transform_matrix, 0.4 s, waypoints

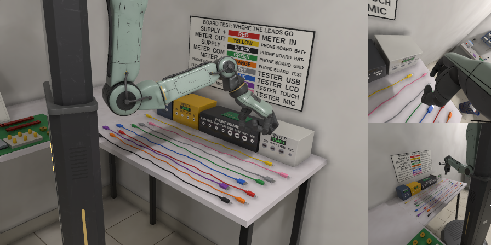R 481 -43 142, 3 5 -100, 79 -62 0, 18, tips 22 30 129, 23 83 131, 8 52 90, -13 48 80. Base. Camera -195 -1003 643, 36 85 -38, 93 -38 3
matrix: 0.617 0.787 0.033 0.481 0.785 -0.617 0.047 -0.043 0.057 -0.003 -0.998 0.142; gripper: 0.018; thumb: 0.022 0.030 0.129; index: 0.023 0.083 0.131; middle: 0.008 0.052 0.090; ring: -0.013 0.048 0.080
base: 0.000 0.000 0.000

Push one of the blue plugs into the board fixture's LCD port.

matrix: 0.876 0.479 0.053 0.456 0.477 -0.877 0.052 -0.047 0.071 -0.021 -0.997 0.118; index: 0.022 0.083 0.131
